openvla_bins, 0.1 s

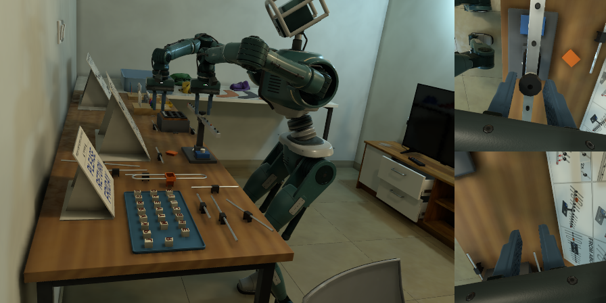R -287 -185 1679, -12 95 31, -95 -2 -31, 23. L -95 -155 1555, -11 94 31, -98 -6 -18, 36. Base. Camera 509, 11 -95 -30

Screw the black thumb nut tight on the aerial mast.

128 128 128 128 128 128 54 128 128 128 128 127 128 0 128 128 128
